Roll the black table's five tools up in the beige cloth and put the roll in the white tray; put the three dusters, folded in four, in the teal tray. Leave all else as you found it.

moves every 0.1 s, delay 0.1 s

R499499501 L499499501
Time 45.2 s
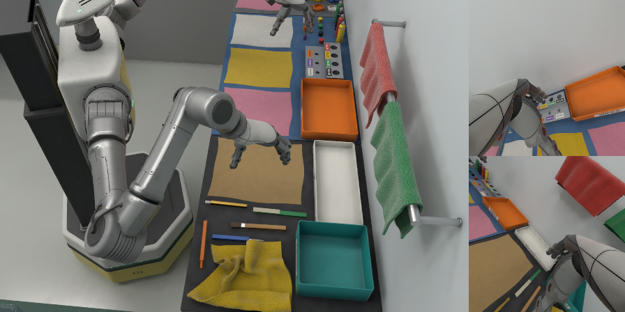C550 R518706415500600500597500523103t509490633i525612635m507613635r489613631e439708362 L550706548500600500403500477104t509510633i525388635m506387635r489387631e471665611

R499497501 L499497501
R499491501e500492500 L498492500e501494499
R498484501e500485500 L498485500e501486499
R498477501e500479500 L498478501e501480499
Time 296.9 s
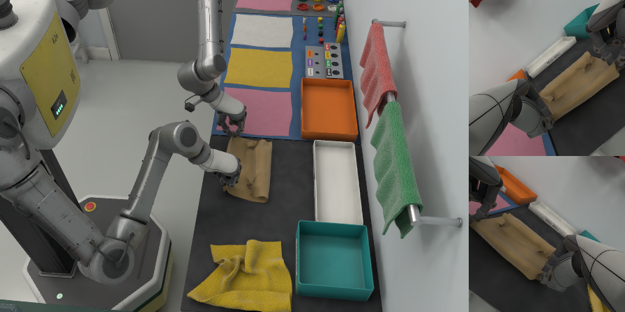C550 R498752431502600500600498496000t517543634i518558635m507549568r489546560e428734362 L502752478502600500402502520000t517457632i518442633m507451567r489454560e475655557

Rt501516494 Lt501489496
Rt501516494 Lt501489496
Rt501516494 Lt501489496
Rt501516494 Lt501489496
Rt501516494 Lt501489496
Rt501516494 Lt501489496
Rt501516494 Lt501489496
Rt501516494 Lt501489496
Rt501516494 Lt501489496
Rt501516494 Lt501489496
Rt501516494 Lt501489496
Rt501516494 Lt501489496
Rt501516494 Lt501489496
Rt501516494 Lt501489496
Rt501516494 Lt501489496
Rt501516494 Lt501489496
Rt501516494 Lt501489496
Rt501516494 Lt501489496
Rt501516494 Lt501489496
Rt501516494 Lt501489496
Rt501516494 Lt501489496
Rt501516494 Lt501489496
Rt501516494 Lt501489496
Rt501516494 Lt501489496
Rt501516494 Lt501489496
Rt501516494 Lt501489496
Rt501516494 Lt501489496
Rt501516494 Lt501489496
Rt501516494 Lt501489496
Rt501516494 Lt501489496
Rt501516494 Lt501489496
Rt501516494 Lt501489496
Rt501516494 Lt501489496
Rt501516494 Lt501489496
Rt501516494 Lt501489496
Rt501516494 Lt501489496
Rt501516494 Lt501489496
Rt501516494 Lt501489496
Rt501516494 Lt501489496
Rt501516494 Lt501489496
Rt501516494 Lt501489496
Rt501516494 Lt501489496
Rt501516494 Lt501489496
Rt501516494 Lt501489496
Rt501516494 Lt501489496
Rt501516494 Lt501489496
Rt501516494 Lt501489496
Rt501516494 Lt501489496
Rt501516494 Lt501489496
Rt501516494 Lt501489496
Rt501516494 Lt501489496
Rt501516494 Lt501489496
Rt501516494 Lt501489496
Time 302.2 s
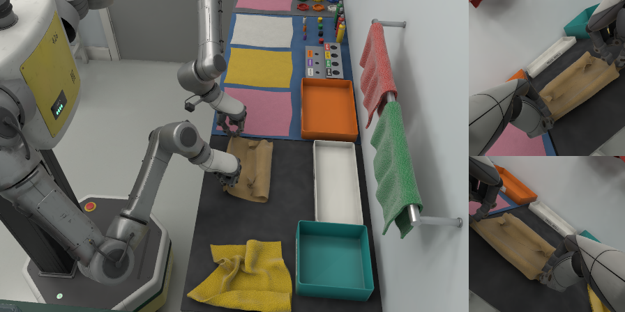C550 R498752431502600500600498496000t517543634i518558635m507549568r489546560e428734362 L502752478502600500402502520000t517457632i518442633m507451567r489454560e475655557

Rt501516494 Lt501489496
Rt501516494 Lt501489496
Rt501516494 Lt501489496
Rt501516494 Lt501489496
Rt501516494 Lt501489496
Rt501516494 Lt501489496
Rt501516494 Lt501489496
Rt501516494 Lt501489496
Rt501516494 Lt501489496
Rt501516494 Lt501489496
Rt501516494 Lt501489496
Rt501516494 Lt501489496
Rt501516494 Lt501489496
Rt501516494 Lt501489496
Rt501516494 Lt501489496
Rt501516494 Lt501489496
Rt501516494 Lt501489496
Rt501516494 Lt501489496
Rt501516494 Lt501489496
Rt501516494 Lt501489496
Rt501516494 Lt501489496
Rt501516494 Lt501489496
Rt501516494 Lt501489496
Rt501516494 Lt501489496
Rt501516494 Lt501489496
Rt501516494 Lt501489496
Rt501516494 Lt501489496
Rt501516494 Lt501489496
Rt501516494 Lt501489496
Rt501516494 Lt501489496
Rt501516494 Lt501489496
Rt501516494 Lt501489496
Rt501516494 Lt501489496
Rt501516494 Lt501489496
Rt501516494 Lt501489496
Rt501516494 Lt501489496
Rt501516494 Lt501489496
Rt501516494 Lt501489496
Rt501516494 Lt501489496
Rt501516494 Lt501489496
Rt501516494 Lt501489496
Rt501516494 Lt501489496
Rt501516494 Lt501489496
Rt501516494 Lt501489496
Rt501516494 Lt501489496
Rt501516494 Lt501489496
Rt501516494 Lt501489496
Rt501516494 Lt501489496
Rt501516494 Lt501489496
Rt501516494 Lt501489496
Rt501516494 Lt501489496
Rt501516494 Lt501489496
Rt501516494 Lt501489496
Rt501516494 Lt501489496
Rt501516494 Lt501489496
Rt501516494 Lt501489496
Rt501516494 Lt501489496
Rt501516494 Lt501489496
Rt501516494 Lt501489496
Rt501516494 Lt501489496
Rt501516494 Lt501489496
Rt501516494 Lt501489496
Rt501516494 Lt501489496
Rt501516494 Lt501489496
Rt501516494 Lt501489496
Rt501516494 Lt501489496
Rt501516494 Lt501489496
Rt501516494 Lt501489496
Rt501516494 Lt501489496
Rt501516494 Lt501489496
Rt501516494 Lt501489496
Rt501516494 Lt501489496
Rt501516494 Lt501489496
Rt501516494 Lt501489496
Rt501516494 Lt501489496
Rt501516494 Lt501489496
Rt501516494 Lt501489496
Rt501516494 Lt501489496
Rt501516494 Lt501489496
Rt501516494 Lt501489496
Rt501516494 Lt501489496
Rt501516494 Lt501489496
Rt501516494 Lt501489496
Rt501516494 Lt501489496
Rt501516494 Lt501489496
Rt501516494 Lt501489496
Rt501516494 Lt501489496
Rt501516494 Lt501489496
Rt501516494 Lt501489496
Rt501516494 Lt501489496
Rt501516494 Lt501489496
Rt501516494 Lt501489496
Rt501516494 Lt501489496
Rt501516494 Lt501489496
Rt501516494 Lt501489496
Rt501516494 Lt501489496
Rt501516494 Lt501489496
Rt501516494 Lt501489496
Rt501516494 Lt501489496
Rt501516494 Lt501489496
Rt501516494 Lt501489496
Rt501516494 Lt501489496
Rt501516494 Lt501489496
Rt501516494 Lt501489496
Rt501516494 Lt501489496
Rt501516494 Lt501489496
Rt501516494 Lt501489496
Rt501516494 Lt501489496
Rt501516494 Lt501489496
Rt501516494 Lt501489496
Rt501516494 Lt501489496
Rt501516494 Lt501489496
Rt501516494 Lt501489496
Rt501516494 Lt501489496
Rt501516494 Lt501489496
Rt501516494 Lt501489496
Rt501516494 Lt501489496
Rt501516494 Lt501489496
Rt501516494 Lt501489496
Rt501516494 Lt501489496
Rt501516494 Lt501489496
Rt501516494 Lt501489496
Rt501516494 Lt501489496
Rt501516494 Lt501489496
Rt501516494 Lt501489496
Rt501516494 Lt501489496
Rt501516494 Lt501489496
Rt501516494 Lt501489496
Rt501516494 Lt501489496
Rt501516494 Lt501489496
Rt501516494 Lt501489496
Rt501516494 Lt501489496
Rt501516494 Lt501489496
R499498500t501516494 Lt501489496
Rt501516494 L500498500t501489496
R501496499t501516494 L501496499t501489496
R503494499t501516494 L502493499t501489496
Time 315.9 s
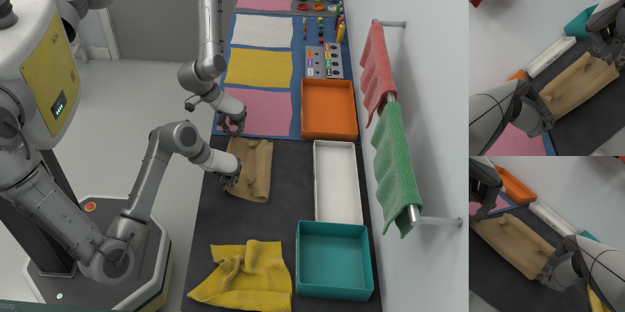C550 R498752431502600500600498496000t517543634i518558635m507549568r489546560e428734362 L502752478502600500402502519000t517457632i518442633m507451567r489454560e475654557

R504492499t501516494 L504491499t501489496
R504491499t501516494 L505490499t501489496
R506489499t501516494 L505489499t501489496
R507488499t501516494 L506489499t501489496
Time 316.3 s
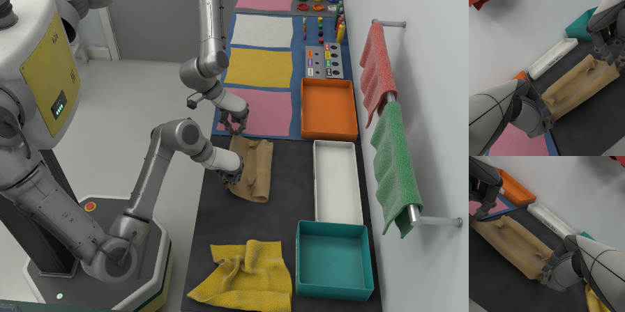C550 R500749431502600500600498496000t517543634i518558635m507549568r489546560e431733363 L504748478502600500402502519000t517457632i518442633m507451567r489454560e475651557

R507488499t501516494 L507489499t501489496
R508489499t501516494 L508488499t501489496
R509488498t501516494 L509488499t501489496
R509488498t501516494 L510489499t501489496
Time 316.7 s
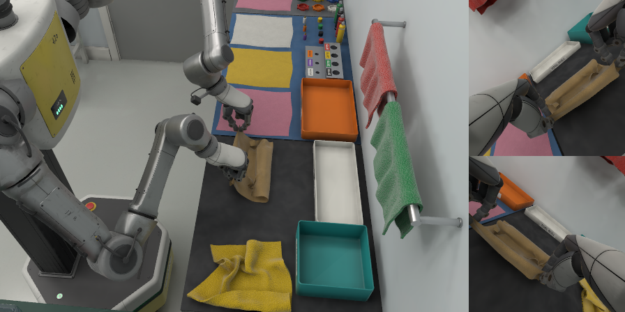C550 R504744431502600500600498496000t517543634i518558635m507549568r489546560e435731364 L508744477502600500402502520000t517457632i518442633m507451567r489454560e475648557

R509489498t501516494 L509489498t501489496
R510490499t501516494 L509489498t501489496
R510490499t501516494 L510489499t501489496
R510490499t501516494 L510490499t501489496
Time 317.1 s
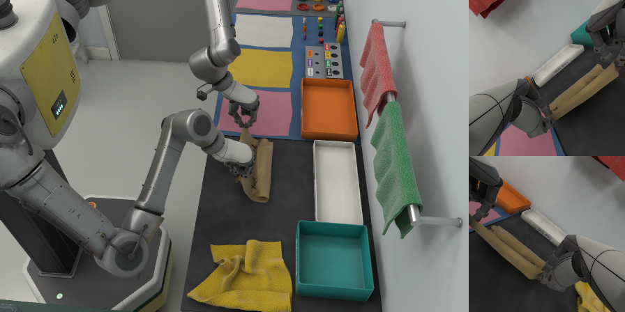C550 R508740430502600500600498496000t517543634i518558635m507549568r489546560e439728365 L512739477502600500402502519000t517457632i518442633m507451567r489454560e475644557

R510490498t501516494 L509491499t501489496
R509491498t501516494 L509491499t501489496
R509492498t501516494 L509491498t501489496
R509492499t501516494e510492500 L510492498t501489496
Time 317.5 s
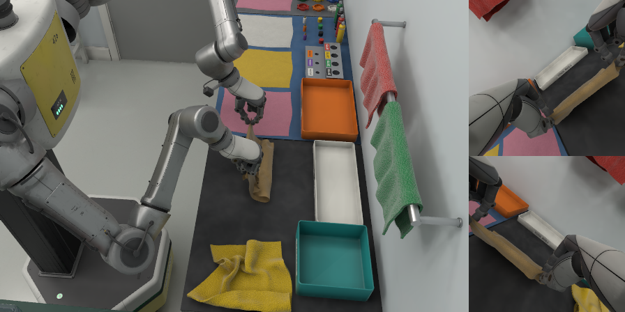C550 R513736430502600500600498496000t517543634i518558635m507549568r489546560e442726365 L517736477502600500402502519000t517457632i518442633m507451567r489454560e475642556

R509492499t501516494 L509493499t501489496
R508493498t501516494 L508493499t501489496
R506494498t501516494 L506494499t501489496
R503496499t501516494 L503496499t501489496
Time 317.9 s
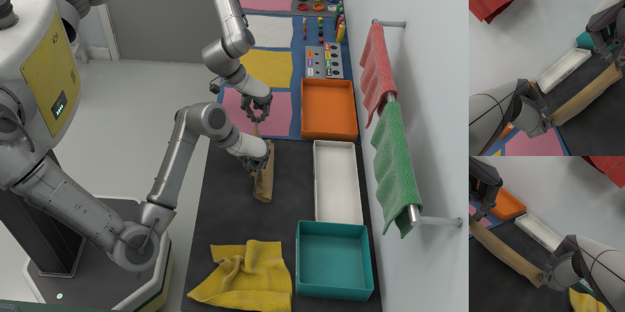C550 R517733429502600500600498496000t517543634i518558635m507549568r489546560e445723365 L521733476502600500402502519000t517457632i518442633m507451567r489454560e476640556

Rt501516494 Lt501489496
Rt501516494 Lt501489496
Rt501516494 Lt501489496
Rt501516494 Lt501489496
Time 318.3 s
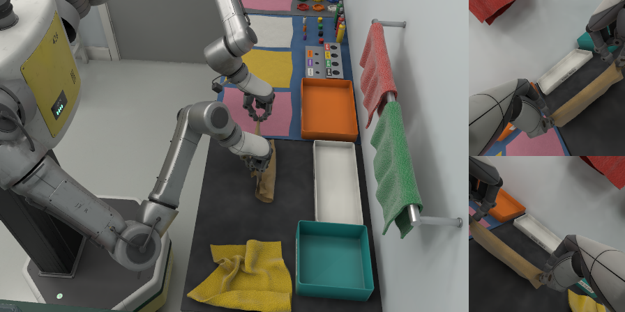C550 R517733429502600500600498496000t517543634i518558635m507549568r489546560e445723366 L522733476502600500402502520000t517457632i518442633m507451567r489454560e476640556

Rt501516494 Lt501489496
Rt501516494 Lt501489496
Rt501516494 Lt501489496
Rt501516494 Lt501489496
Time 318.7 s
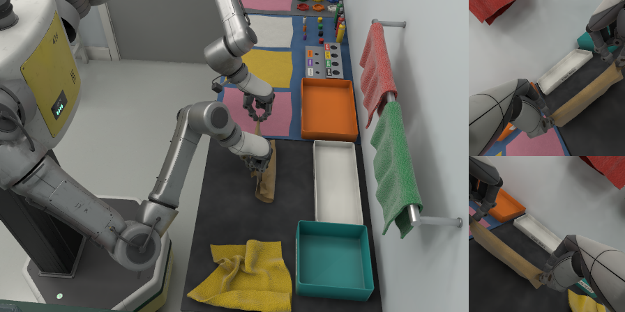C550 R517733429502600500600498496000t517543634i518558635m507549568r489546560e445723366 L522733476502600500402502520000t517457632i518442633m507451567r489454560e476640556

Rt501516494 Lt501489496
Rt501516494 Lt501489496
Rt501516494 Lt501489496
Rt501516494 Lt501489496
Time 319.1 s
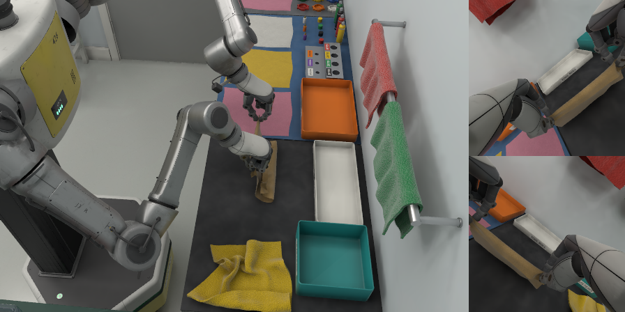C550 R517733429502600500600498496000t517543634i518558635m507549568r489546560e445723366 L522733476502600500402502520000t517457632i518442633m507451567r489454560e476640556

Rt501516494 Lt501489496
Rt501516494 Lt501489496
Rt501516494 Lt501489496
Rt501516494 Lt501489496
Rt501516494 Lt501489496
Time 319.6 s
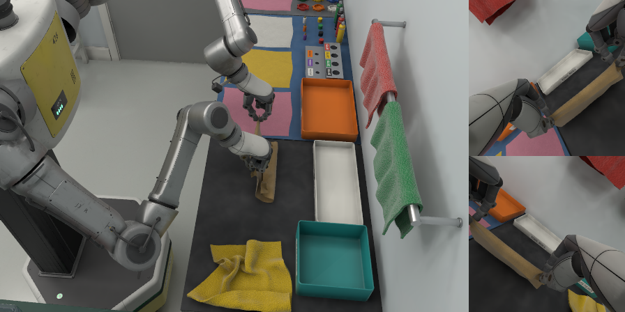C550 R517733429502600500600498496000t517543634i518558635m507549568r489546560e445723366 L522733476502600500402502520000t517457632i518442633m507451567r489454560e476640556

Rt501516494 Lt501489496
Rt501516494 Lt501489496
Rt501516494 Lt501489496
Rt501516494 Lt501489496
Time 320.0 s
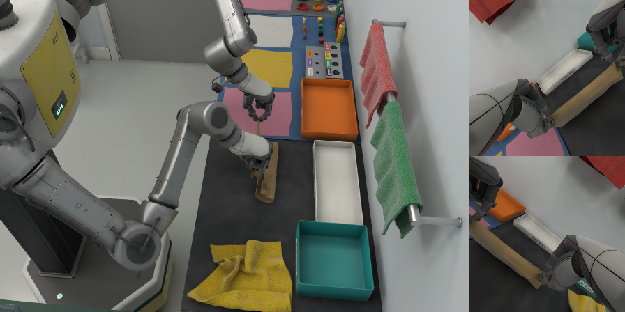C550 R517733429502600500600498496000t517543634i518558635m507549568r489546560e445723366 L522733476502600500402502520000t517457632i518442633m507451567r489454560e476640556

Rt501516494 Lt501489496
Rt501516494 Lt501489496
Rt501516494 Lt501489496
Rt501516494 Lt501489496
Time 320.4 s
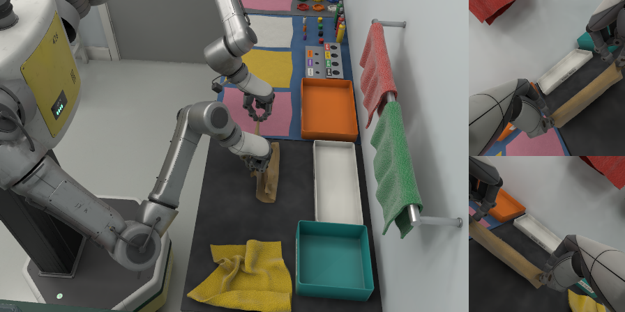C550 R517733429502600500600498496000t517543634i518558635m507549568r489546560e445723366 L522733476502600500402502520000t517457632i518442633m507451567r489454560e476640556

Rt501516494 Lt501489496
Rt501516494 Lt501489496
Rt501516494 Lt501489496
Rt501516494 Lt501489496
Rt501516494 Lt501489496
Rt501516494 Lt501489496
Rt501516494 Lt501489496
Rt501516494 Lt501489496
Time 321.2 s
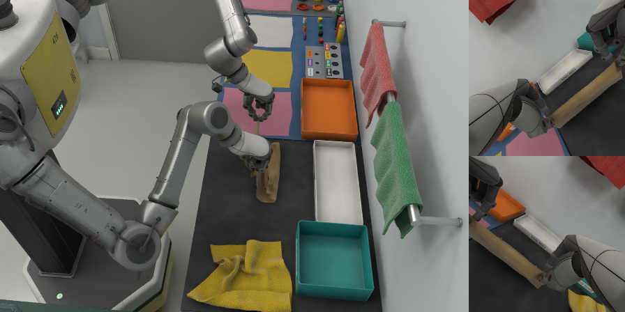C550 R517733429502600500600498496000t517543634i518558635m507549568r489546560e445723366 L522733476502600500402502520000t517457632i518442633m507451567r489454560e476640556

Rt501516494 Lt501489496
Rt501516494 Lt501489496
Rt501516494 Lt501489496
Rt501516494 Lt501489496
Rt501516494 Lt501489496
Rt501516494 Lt501489496
Rt501516494 Lt501489496
Rt501516494 Lt501489496
Rt501516494 Lt501489496
Rt501516494 Lt501489496
Rt501516494 Lt501489496
Rt501516494 Lt501489496
Rt501516494 Lt501489496
Rt501516494 Lt501489496
Rt501516494 Lt501489496
Rt501516494 Lt501489496
Rt501516494 Lt501489496
Rt501516494 Lt501489496
Rt501516494 Lt501489496
Rt501516494 Lt501489496
Rt501516494 Lt501489496
Rt501516494 Lt501489496
Rt501516494 Lt501489496
Rt501516494 Lt501489496
Rt501516494 Lt501489496
Rt501516494 Lt501489496
Rt501516494 Lt501489496
Rt501516494 Lt501489496
Rt501516494 Lt501489496
Rt501516494 Lt501489496
Rt501516494 Lt501489496
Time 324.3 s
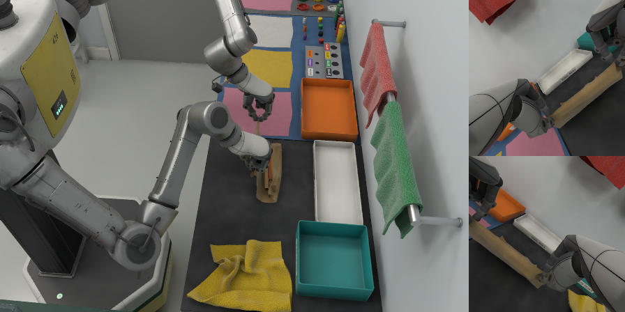C550 R517733429502600500600498496000t517543634i518558635m507549568r489546560e445723366 L522733476502600500402502520000t517457632i518442633m507451567r489454560e476640556

Rt501516494 Lt501489496
Rt501516494 Lt501489496
Rt501516494 Lt501489496
Rt501516494 Lt501489496
Rt501516494 Lt501489496
Rt501516494 Lt501489496
Rt501516494 Lt501489496
Rt501516494 Lt501489496
Rt501516494 Lt501489496
Rt501516494 Lt501489496
Rt501516494 Lt501489496
Rt501516494 Lt501489496
Rt501516494 Lt501489496
Rt501516494 Lt501489496
Rt501516494 Lt501489496
Rt501516494 Lt501489496
Rt501516494 Lt501489496
Rt501516494 Lt501489496
Rt501516494 Lt501489496
Rt501516494 Lt501489496
Rt501516494 Lt501489496
Rt501516494 Lt501489496
Rt501516494 Lt501489496
Rt501516494 Lt501489496
Rt501516494 Lt501489496
Rt501516494 Lt501489496
Rt501516494 Lt501489496
Rt501516494 Lt501489496
Rt501516494 Lt501489496
Rt501516494 Lt501489496
Rt501516494 Lt501489496
Rt501516494 Lt501489496
Rt501516494 Lt501489496
Rt501516494 Lt501489496
Rt501516494 Lt501489496
Rt501516494 Lt501489496
Rt501516494 Lt501489496
Rt501516494 Lt501489496
Rt501516494 Lt501489496
Rt501516494 Lt501489496
Rt501516494 Lt501489496
Rt501516494 Lt501489496
Rt501516494 Lt501489496
Rt501516494 Lt501489496
Rt501516494 Lt501489496
Rt501516494 Lt501489496
Rt501516494 Lt501489496
Rt501516494 Lt501489496
Rt501516494 Lt501489496
Rt501516494 Lt501489496
Rt501516494 Lt501489496
Rt501516494 Lt501489496
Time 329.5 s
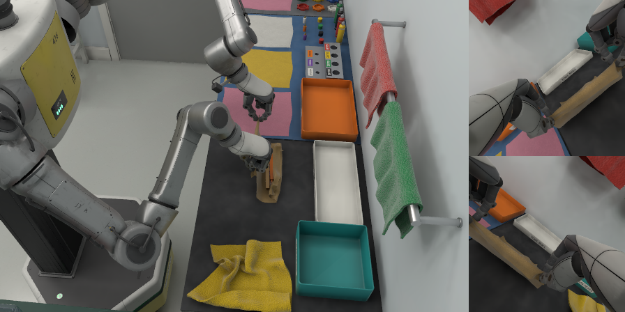C550 R517733429502600500600498496000t517543634i518558635m507549568r489546560e445723366 L522733476502600500402502520000t517457632i518442633m507451567r489454560e476640556

Rt501516494 Lt501489496
Rt501516494 Lt501489496
Rt501516494 Lt501489496
Rt501516494 Lt501489496
Rt501516494 Lt501489496
Rt501516494 Lt501489496
Rt501516494 Lt501489496
Rt501516494 Lt501489496
Rt501516494 Lt501489496
Rt501516494 Lt501489496
Rt501516494 Lt501489496
Rt501516494 Lt501489496
Rt501516494 Lt501489496
Rt501516494 Lt501489496
Rt501516494 Lt501489496
Rt501516494 Lt501489496
Rt501516494 Lt501489496
Rt501516494 Lt501489496
Rt501516494 Lt501489496
Rt501516494 Lt501489496
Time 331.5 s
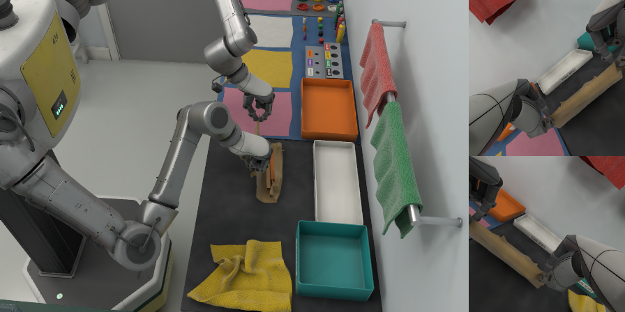C550 R517733429502600500600498496000t517543634i518558635m507549568r489546560e445723366 L522733476502600500402502520000t517457632i518442633m507451567r489454560e476640556

Rt501516494 Lt501489496
Rt501516494 Lt501489496
Rt501516494 Lt501489496
Rt501516494 Lt501489496
Rt501516494 Lt501489496
Rt501516494 Lt501489496
Rt501516494 Lt501489496
Rt501516494 Lt501489496
Rt501516494 Lt501489496
Rt501516494 Lt501489496
Rt501516494 Lt501489496
Rt501516494 Lt501489496
Rt501516494 Lt501489496
Rt501516494 Lt501489496
Rt501516494 Lt501489496
Rt501516494 Lt501489496
Rt501516494 Lt501489496
Rt501516494 Lt501489496
Rt501516494 Lt501489496
Rt501516494 Lt501489496
Rt501516494 Lt501489496
Rt501516494 Lt501489496
Rt501516494 Lt501489496
Rt501516494 Lt501489496
Rt501516494 Lt501489496
Rt501516494 Lt501489496
Rt501516494 Lt501489496
Rt501516494 Lt501489496
Rt501516494 Lt501489496
Rt501516494 Lt501489496
Rt501516494 Lt501489496
Rt501516494 Lt501489496
Rt501516494 Lt501489496
Rt501516494 Lt501489496
Rt501516494 Lt501489496
Rt501516494 Lt501489496
Rt501516494 Lt501489496
Rt501516494 Lt501489496
Rt501516494 Lt501489496
Rt501516494 Lt501489496
Rt501516494 Lt501489496
Rt501516494 Lt501489496
Rt501516494 Lt501489496
Rt501516494 Lt501489496
Rt501516494 Lt501489496
Rt501516494 Lt501489496
Rt501516494 Lt501489496
Rt501516494 Lt501489496
Rt501516494 Lt501489496
Rt501516494 Lt501489496
Rt501516494 Lt501489496
Rt501516494 Lt501489496
Rt501516494 Lt501489496
Rt501516494 Lt501489496
Rt501516494 Lt501489496
Rt501516494 Lt501489496
Rt501516494 Lt501489496
Rt501516494 Lt501489496
Rt501516494 Lt501489496
Rt501516494 Lt501489496
Rt501516494 Lt501489496
Rt501516494 Lt501489496
Rt501516494 Lt501489496
Rt501516494 Lt501489496
Rt501516494 Lt501489496
Rt501516494 Lt501489496
Rt501516494 Lt501489496
Rt501516494 Lt501489496
Rt501516494 Lt501489496
Rt501516494 Lt501489496
Rt501516494 Lt501489496
Rt501516494 Lt501489496
Rt501516494 Lt501489496
Rt501516494 Lt501489496
Rt501516494 Lt501489496
Rt501516494 Lt501489496
Rt501516494 Lt501489496
Rt501516494 Lt501489496
Rt501516494 Lt501489496
Rt501516494 Lt501489496
Rt501516494 Lt501489496
Rt501516494 Lt501489496
Rt501516494 Lt501489496
Rt501516494 Lt501489496
Rt501516494 Lt501489496
Rt501516494 Lt501489496
Rt501516494 Lt501489496
Rt501516494 Lt501489496
Rt501516494 Lt501489496
Rt501516494 Lt501489496
Rt501516494 Lt501489496
Rt501516494 Lt501489496
Rt501516494 Lt501489496
Rt501516494 Lt501489496
Rt501516494 Lt501489496
Rt501516494 Lt501489496
Rt501516494 Lt501489496
Rt501516494 Lt501489496
Rt501516494 Lt501489496
Rt501516494 Lt501489496
Rt501516494 Lt501489496
Rt501516494 Lt501489496
Rt501516494 Lt501489496
R498500499t501516494 L498500499t501489496
R496501500t501516494 L496501500t501489496
R493502500t501516494 L492502500t501489496
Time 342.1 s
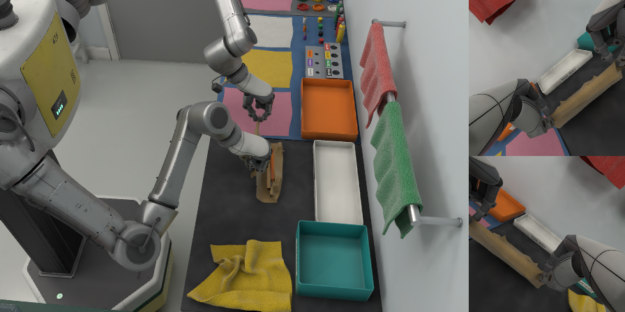C550 R517733429502600500600498496000t517543634i518558635m507549568r489546560e445724365 L521733476502600500402502520000t517457632i518442633m507451567r489454560e476640556

R489504500t501516494 L489504500t501489496
R486506500t501516494 L486506500t501489496
R485507501t501516494 L485507501t501489496
R485508501t501516494 L484507501t501489496
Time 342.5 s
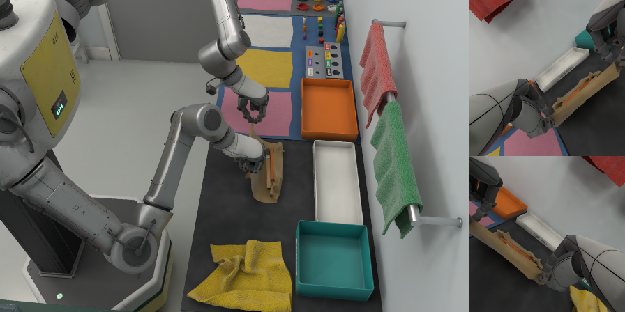C550 R512736430502600500600498496000t517543634i518558635m507549568r489546560e442726365 L516736477502600500402502520000t517457632i518442633m507451567r489454560e475642557

R484509501t501516494 L484508501t501489496
R484509501t501516494 L484509501t501489496
R485510501t501516494 L485510500t501489496e501507499
R485511501t501516494e491505497 L485511500t501489496e502507498
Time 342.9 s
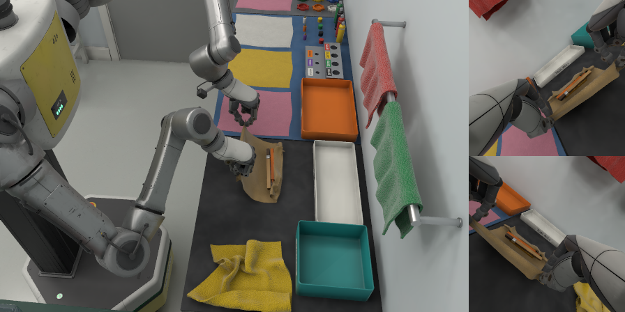C550 R506740430502600500600498496000t517543634i518558635m507549568r489546560e437730364 L510740477502600499402502519000t517457632i518442633m507451567r489454560e475645557

R486511500t501516494 L485511501t501489496
R487510500t501516494 L486510501t501489496
R487511501500500501500t501516494 L487511500t501489496
R489510501t501516494 L489510500t501489496
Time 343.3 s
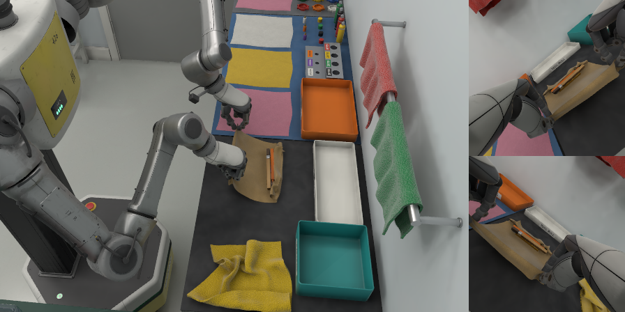C550 R500745431502600500600498496000t517543634i518558635m507549568r489546560e432732363 L504745478502600500402502520000t517457632i518442633m507451567r489454560e475649558

R490510500t501516494 L490510500t501489496
R491511500t501516494 L492511500t501489496
R493512500t501516494 L493512500t501489496
R496513500t501516494 L496513500t501489496
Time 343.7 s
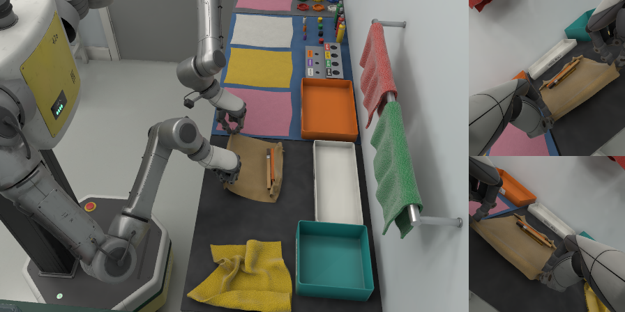C550 R497750431501600500600499496000t517543634i518558635m507549568r489546560e428734363 L501750478502600500402502519000t517457632i518442633m507451567r489454560e475653557

R498513499t501516494 L497512500t501489496
R499509499t501516494 L498509500t501489496
R499505500t501516494 L499505500t501489496
Rt501516494 Lt501489496
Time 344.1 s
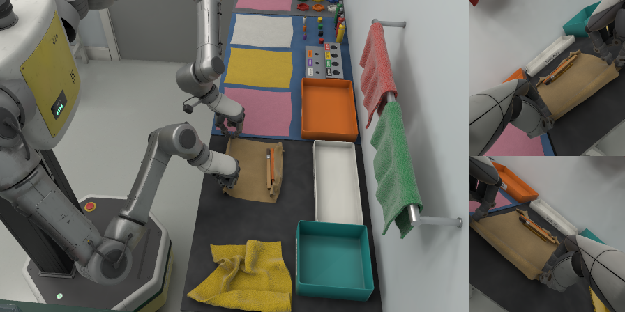C550 R497754431501600500600499496000t517543634i518558635m507549568r489546560e426735362 L501754478502600500402502520000t517457632i518442633m507451567r489454560e475657557

Rt501516494 Lt501489496
Rt501516494 Lt501489496
Rt501516494 Lt501489496
Rt501516494 Lt501489496
Rt501509496i501490496m500500502r500499503 Lt501489496
Rt499499499i499501499m500498507r500499506 Lt501489496
Rt499493500i499507500m500497509r501498510 Lt501489496
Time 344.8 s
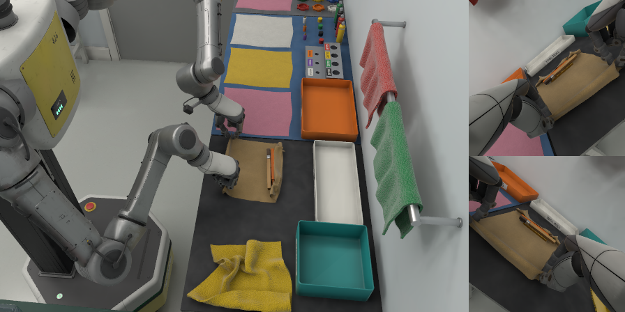C550 R497754431501600500600499496000t517542634i518558635m507548570r489545563e426736362 L501754478502600500402502520000t517457632i518442633m507451567r489454560e475657557

Rt499492501i499508501m500499509r501498508 Lt501489496
Ri499507501r500499505 Lt501489496
Rt499497501m500500502 Lt501489496
Rm499500502 Lt501489496
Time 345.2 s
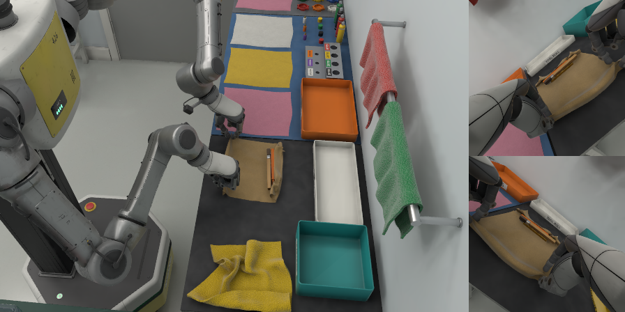C550 R497754431501600500600499496005t516535635i517566636m507547580r489544571e426736362 L501754478502600500402502520000t517457632i518442633m507451567r489454560e475657557

Ri500499500 Lt501489496
R499498499t500501500 Lt501489496
R499497499t500499500i500501500 Lt501489496
R500495499t499496500i499505500 Lt501489496
R500493499t499495500i499506500 Lt501489496
R502491499e507495497 Lt501489496
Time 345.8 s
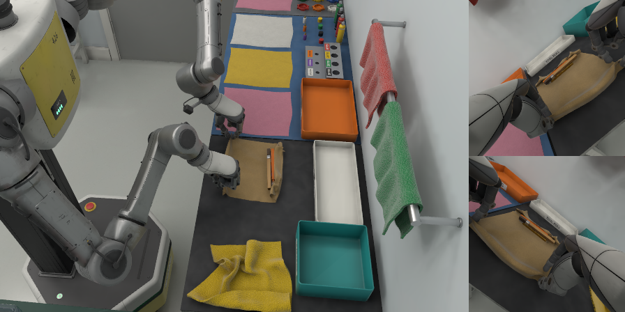C550 R497753431501600500600499496008t516533635i517568635m506547581r489544571e427735362 L501754478502600500402502520000t517457632i518442633m507451567r489454560e475657557

R506490498502498500500t500500499i500501500e508494495 Lt501489496
R514487496504496500500t500498500i500502500e510492493 Lt501489496
R521484495506495501500t499495500i500506500e512490492 Lt501489496
R526483494508494501500t499492500i500508500e514488490 Lt501489496
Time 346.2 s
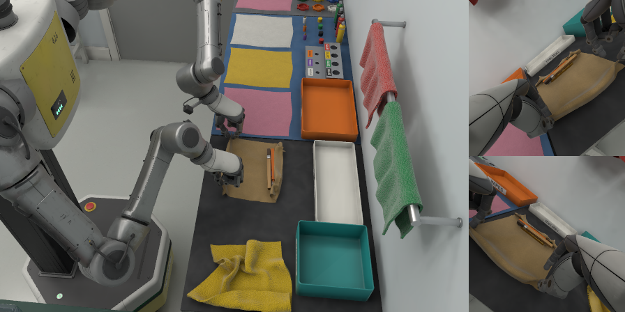C550 R500750430501600502600499499011t515531634i517570635m506547581r489544571e429733360 L501754478502600500402502520000t517457632i518442633m507451567r489454560e475657557

R528485493508493501500t500499500i500501500e514487489 Lt501489496
R530489492508493502500t500499500i500501500 Lt501489496
R532493491509494503500t499497500i499503500 Lt501489496
R533497491509494503500t499492500i500508500 Lt501489496
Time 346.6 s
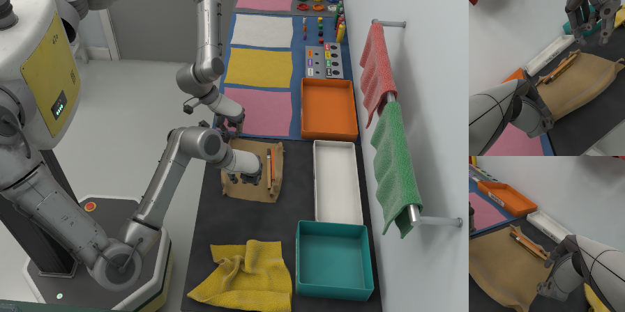C550 R514744428496599515599502510018t515526635i517575636m506547580r489544571e437726355 L501754478502600500402502519000t517457632i518442633m507451567r489454560e475657557

R533499490509494503500i500508500 Lt501489496
R531501491508494502500i500505500 Lt501489496
R527503493507495502500 Lt501489496
R519507495505497501500 Lt501489496
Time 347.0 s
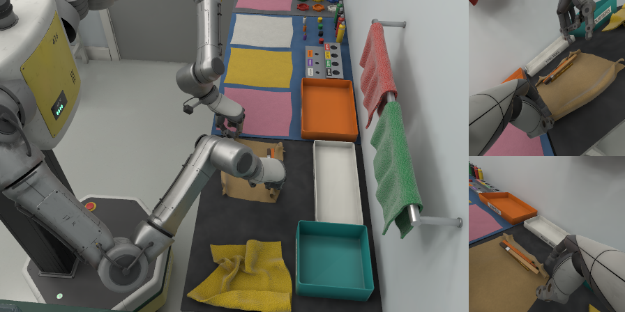C550 R527744425490596525598505520030t513519634i517584636m506547580r489544571e442721354 L501754478502600500402502520000t517457632i518442633m507451567r489454560e475657557

R512510497503498500500 Lt501489496
R506512500 Lt501489496
R503512501 Lt501489496
R501511501 Lt501489496
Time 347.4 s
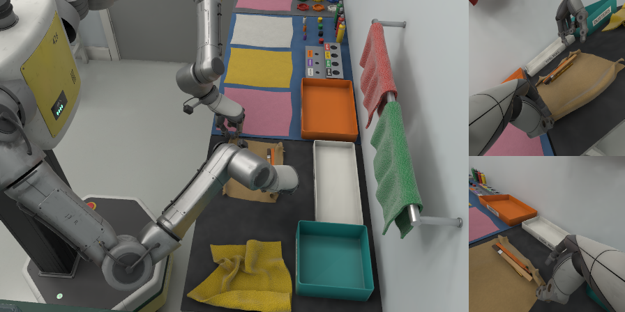C550 R532747424488595529597506523030t513519634i517584636m506547580r489544571e443721354 L501754478502600500402502520000t517457632i518442633m507451567r489454560e475657557

R500510500 Lt501489496
R499508500 Lt501489496
R498507500 Lt501489496
R498506500 Lt501489496
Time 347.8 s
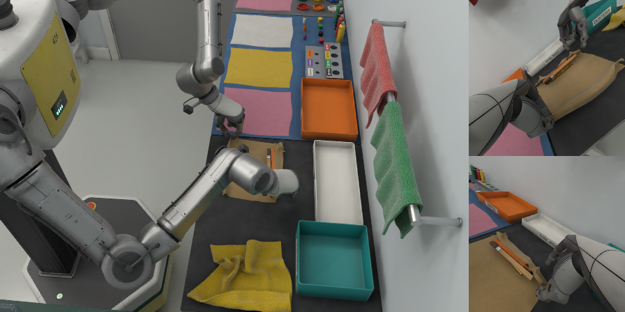C550 R533752424488595529597505522030t513519634i517584636m506547580r489544571e442723356 L501754478502600500402502520000t517457632i518442633m507451567r489454560e475657557

R499505500 Lt501489496
R499503500 Lt501489496
Lt501489496
Lt501489496
